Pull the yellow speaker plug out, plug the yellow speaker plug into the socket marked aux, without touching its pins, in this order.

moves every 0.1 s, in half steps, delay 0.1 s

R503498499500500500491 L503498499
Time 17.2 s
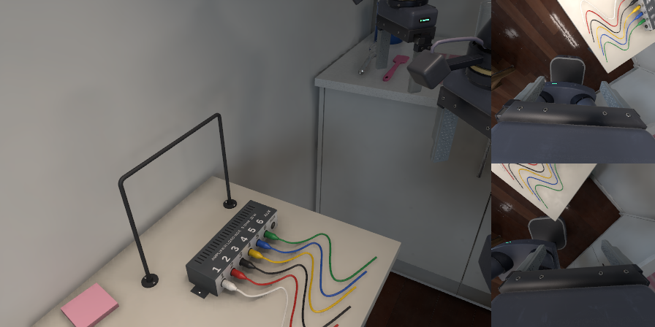C534 R568576422500600500481500598110e644527409 L562575339500600500482500598110e625528294

R495502496500504500500
R483508488500508500476
R466518478500514500500
R449526468500518500482
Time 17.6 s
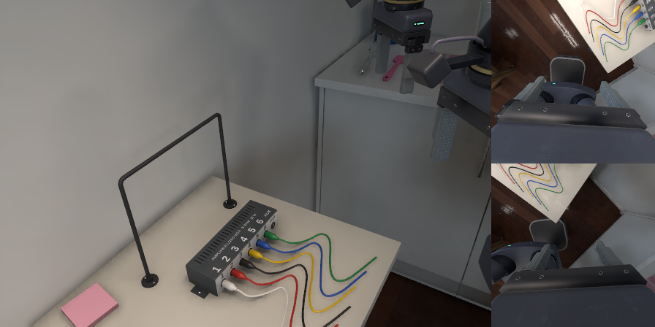C534 R565578421500600500485500599086e643527410 L562575339500600500482500598110e625528294

R430534460500520500500
R418540452502520501484
R413544450501520503500
R411544449499522502485
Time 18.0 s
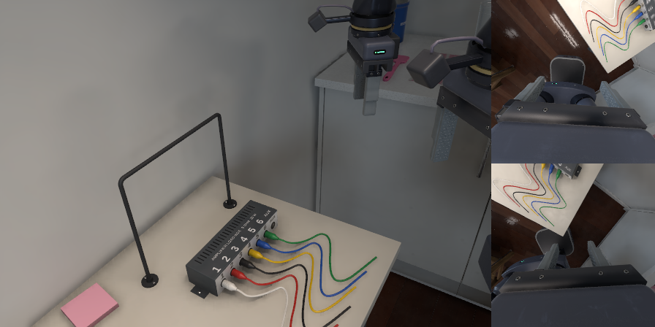C534 R549586412501600500500500600056e629529418 L562575339500600500482500598110e625528294

R413542450499522502500
R413544450499520502484
R415546451501520503500
R416548453501522503493
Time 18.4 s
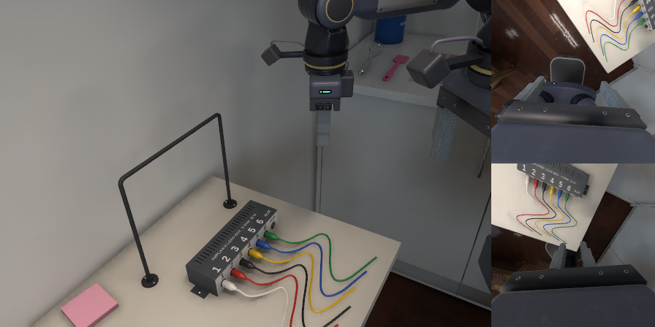C534 R529596402501600500516500599026e606536426 L562575339500600500482500598110e625528294

R415554455499522502500
R416560458499520502500
R423568467502520501500e415554479
R430578475501522503500e423556481
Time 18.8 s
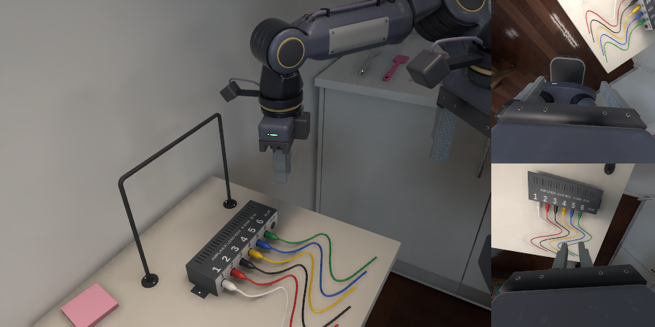C534 R511608392501600500532500595020e586546422 L562575339500600500482500598110e625528294

R446582489499520502500
R466578502499520502500
R480570511501522503500
R488554512501522503500
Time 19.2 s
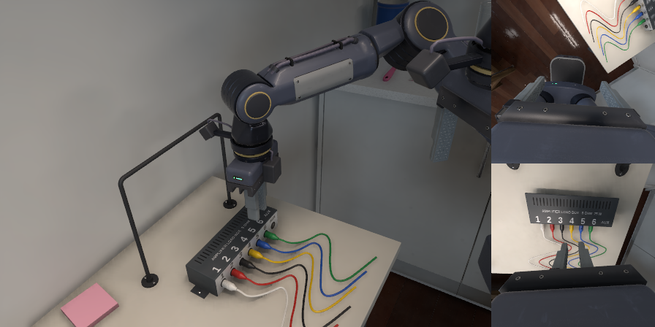C534 R500624390501600500545500590020e573556419 L562575339500600500482500598110e625528294

R492538507500518500500
R497522503500512500500
R497512501
hold
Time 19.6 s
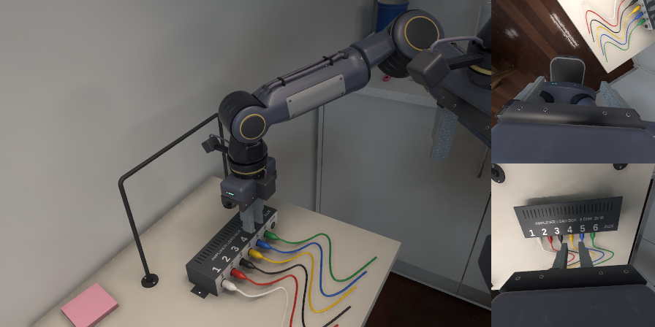C534 R498634392500600500557500582020e570559419 L562575339500600500482500598110e625528294

R503500499
hold
R503498499
hold
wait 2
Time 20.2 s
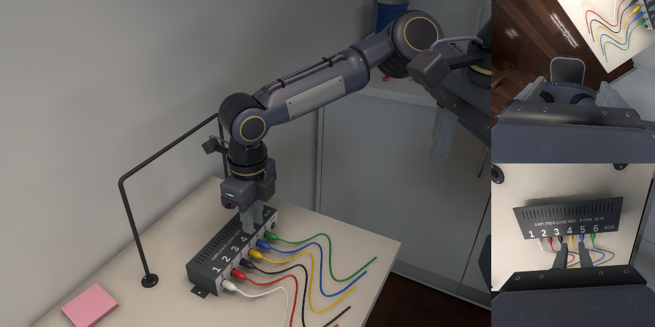C534 R498634392500600500557500583020e570560419 L562575339500600500482500598110e625528294

hold
R503496497
R505496498
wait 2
R501500498
R502508495
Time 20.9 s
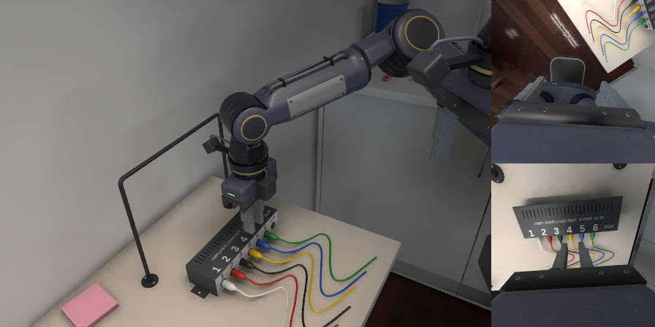C534 R498634392500600500556500583020e570559420 L562575339500600500482500598110e625528294

R503520493
R504536491
R504546491
R503550493e486522507
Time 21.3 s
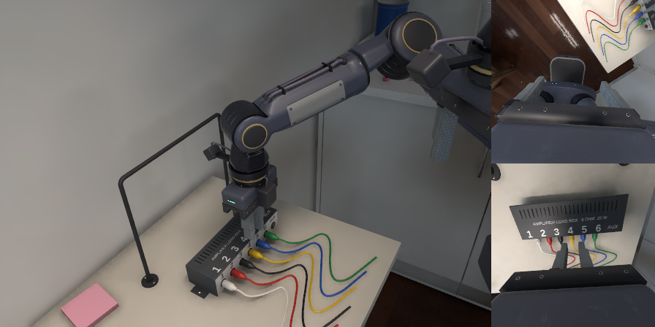C534 R498637391500600500557500583020e569561419 L562575339500600500482500598110e625528294

R504548495
R503544497
R501534498
R503522499
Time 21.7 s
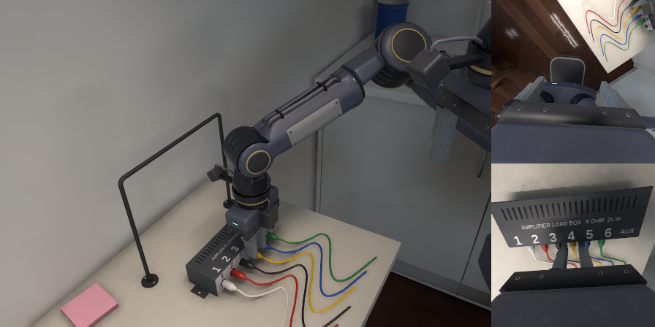C534 R499650390500600500557500583020e566565420 L562575339500600500482500598110e625528294

R503514499
R503506499
hold
hold
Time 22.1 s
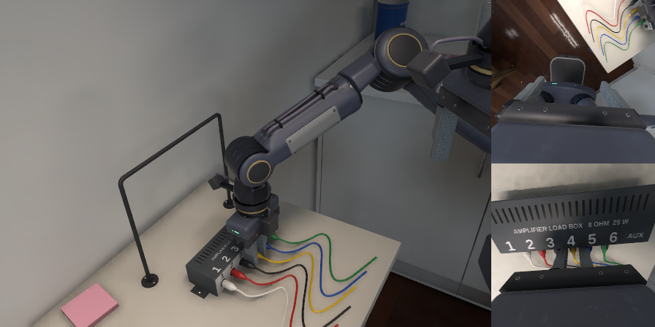C534 R499653390500600500557500582020e565566420 L562575339500600500482500598110e625528294

R501496498500500500480
hold
R503498499
hold
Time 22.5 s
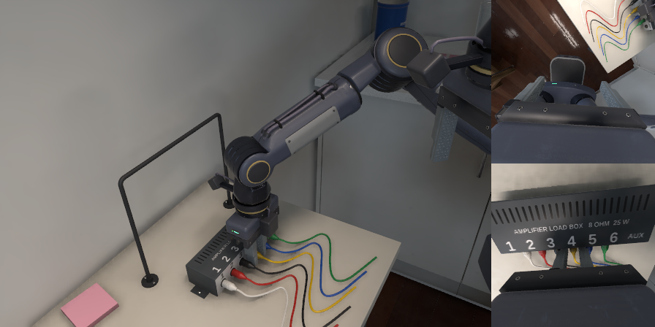C534 R499653390500600500557500582020e565566420 L562575339500600500482500598110e625528294

hold
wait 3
R506498496
R512498492
R519498487
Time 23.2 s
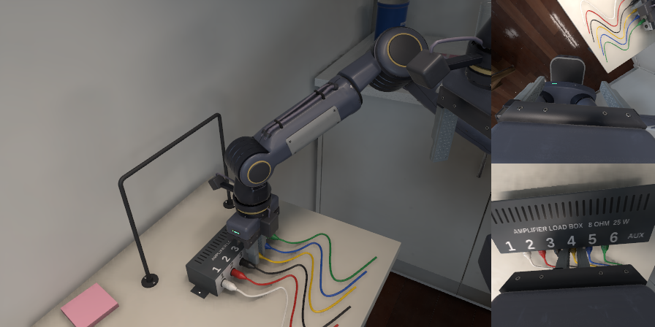C534 R499653390500600500557500582013e565566420 L562575339500600500482500598110e625528294

R527496484
R528488482
R524478487
R524470504
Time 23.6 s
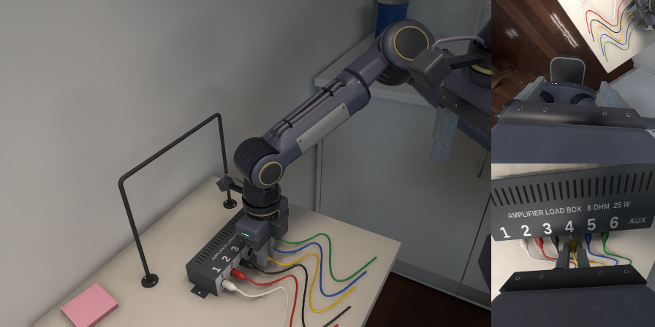C534 R503652387500600500556500583013e567563420 L562575339500600500482500598110e625528294

R528468526
R535478544
R540492553
R539498555
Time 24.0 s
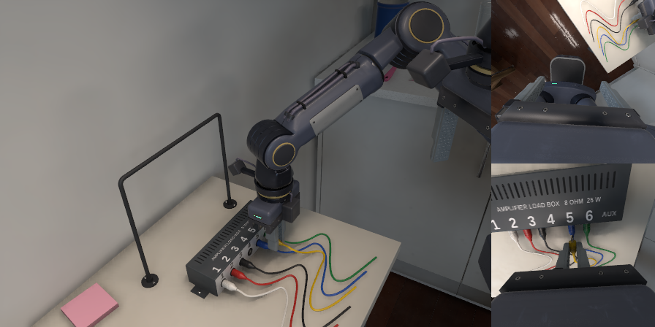C534 R509647392500600500557500582013e574557424 L562575339500600500482500598110e625528294

R538500552e536488532
R530510540
R521520527
R508524512
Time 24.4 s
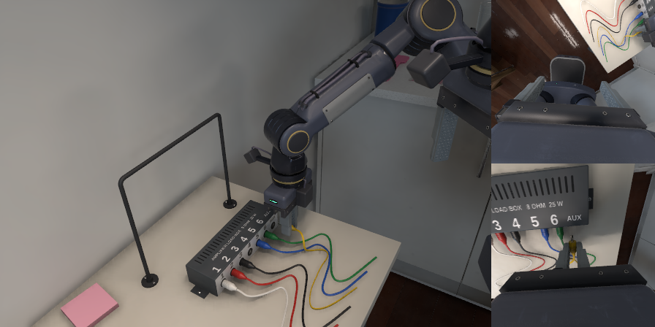C534 R517649404500600500557500582013e581554430 L562575339500600500482500598110e625529294

R500524504
R494516504
R491504505
R493498506
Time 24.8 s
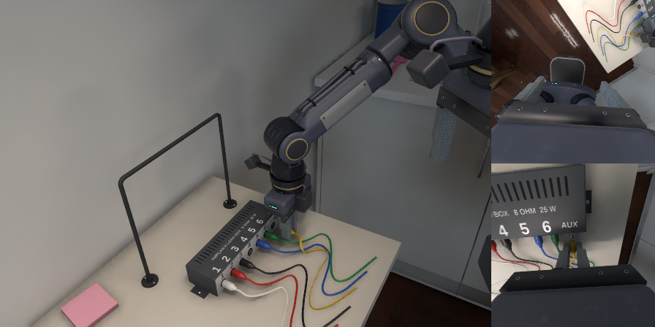C534 R516653406500600500557500582013e580556431 L562575339500600500482500598110e625529294

R497498503
hold
R500498500
hold
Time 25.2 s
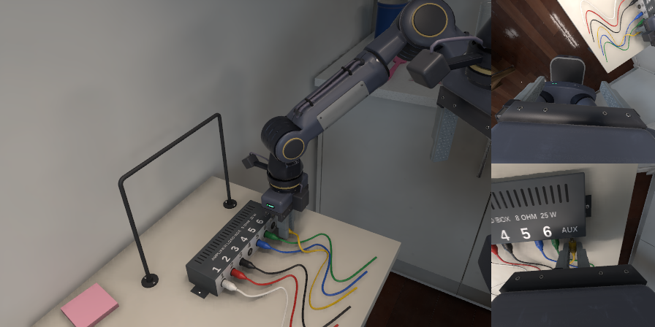C534 R515653407500600500557500582013e579557431 L562575339500600500482500598110e625529294

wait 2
R501498498
R498498499
R496498500
R494498504
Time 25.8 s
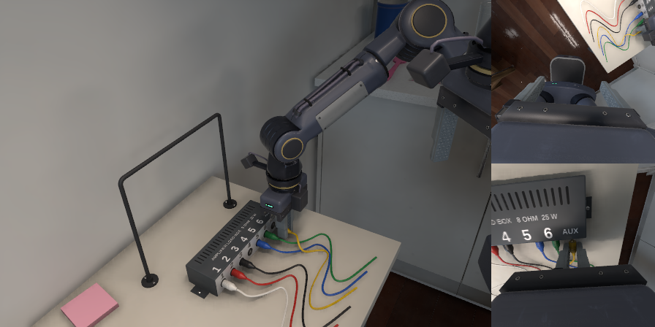C534 R514653407500600500557500582013e579557431 L562575339500600500482500598110e625529294

R493498506
R490498507
R488498508
R488498508
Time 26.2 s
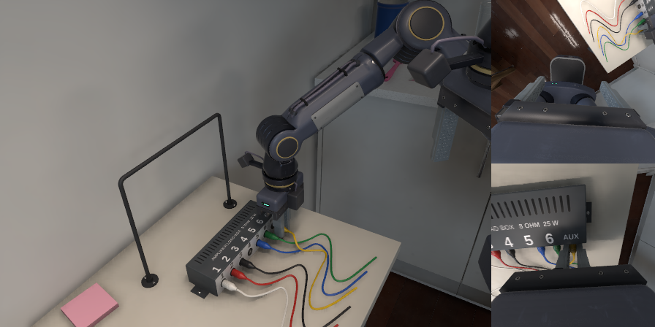C534 R513653408501600500557500582013e578558431 L562575339500600500482500598110e625529294

R488498508
R488498508
hold
R497498501
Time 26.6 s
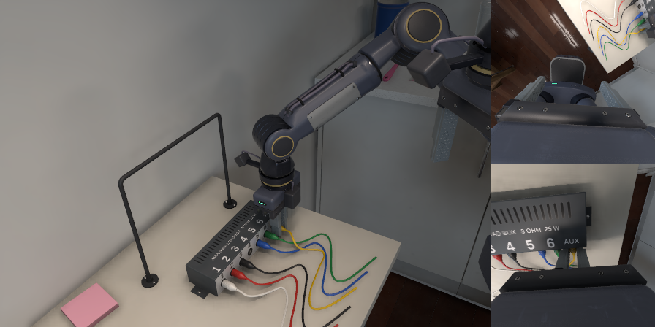C534 R511653409501600500557499582013e577559431 L562575339500600500482500598110e625529294

R501498498
R503498497
hold
hold
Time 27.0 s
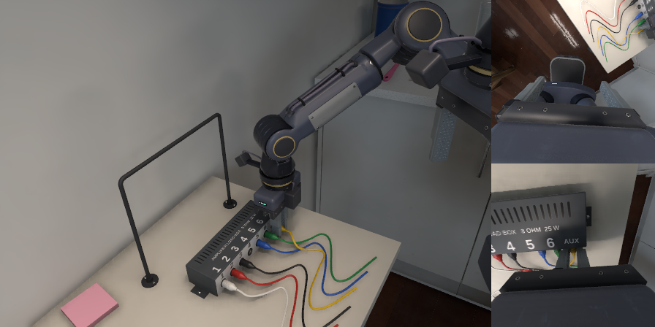C534 R511653409500600500557500582013e577559431 L562575339500600500482500598110e625529294

hold
hold
R503498497500500500510
R503498497500500500508
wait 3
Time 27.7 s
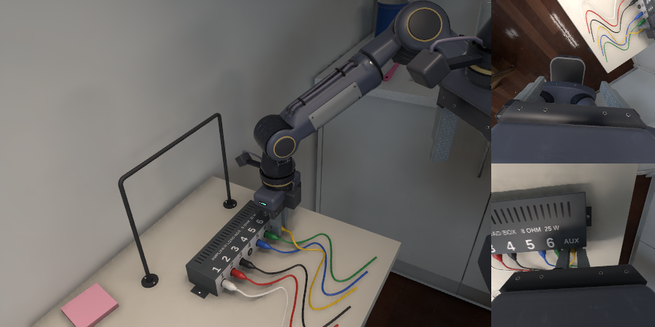C534 R511653409500600500557500582019e577559431 L562575339500600500482500598110e625529294

hold
R503492499
R503480499
R501464498499500502540
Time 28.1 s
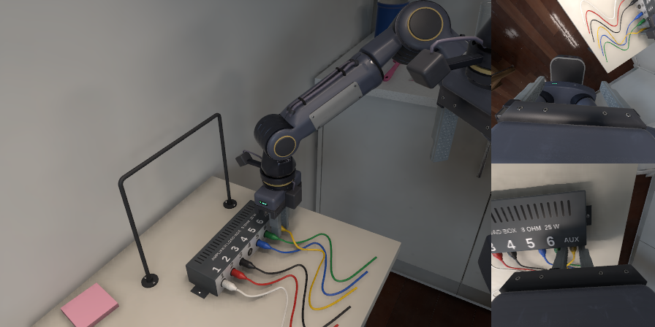C534 R512653409500600500557500582021e578559431 L562575339500600500482500598110e625529294

R501448498 L503500497
R506432496500500500500
R513420491e526472496
R519420487e530470496
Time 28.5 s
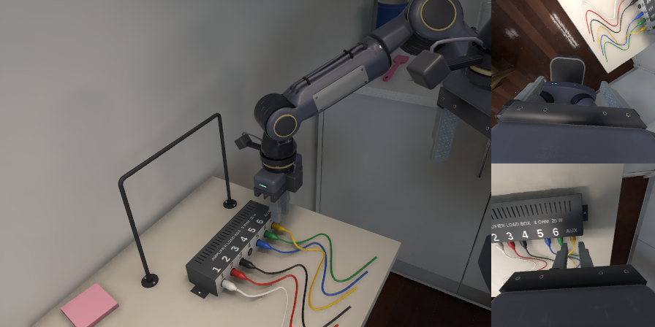C534 R512641408500600500557500582026e581554430 L562575339500600500482500598110e625529294

R524432487e527472494
R522448486
R517466488
R510480492
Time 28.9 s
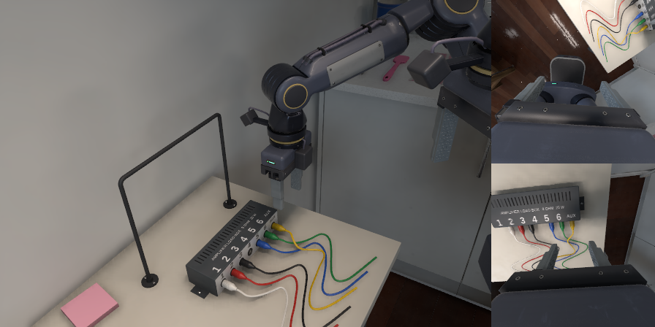C534 R516627405500600500557500582061e588548429 L562575339500600500482500598110e625528293

hold
hold
hold
hold
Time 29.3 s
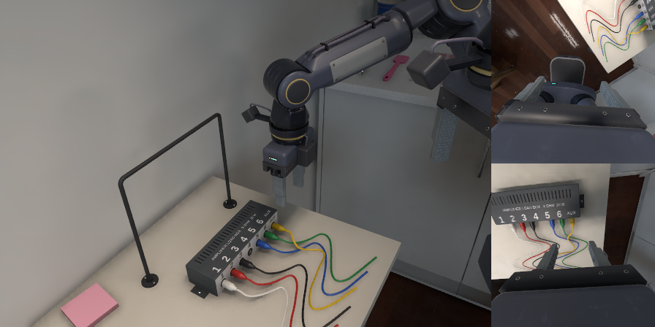C534 R517626405500600500556500583061e589547429 L562575339500600500482500598110e625528294

hold
hold
hold
hold
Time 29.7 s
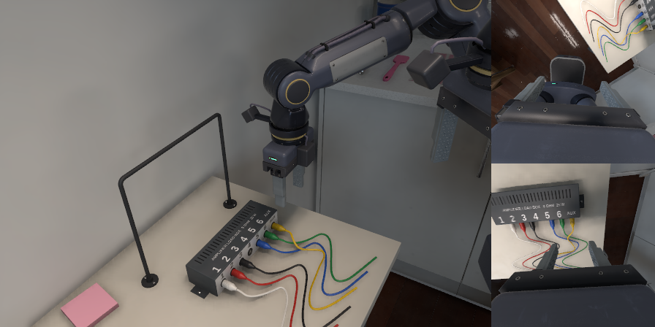C534 R517626405500600500557500582061e589547429 L562575339500600500482500598110e625528294

hold
hold
hold
hold
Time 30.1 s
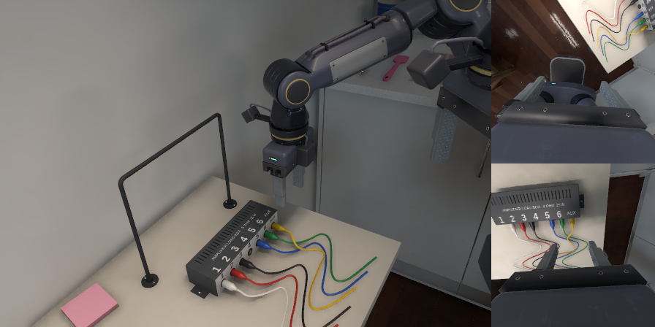C534 R517626405500600500557500582061e589547429 L562575339500600500482500598110e625528293

done
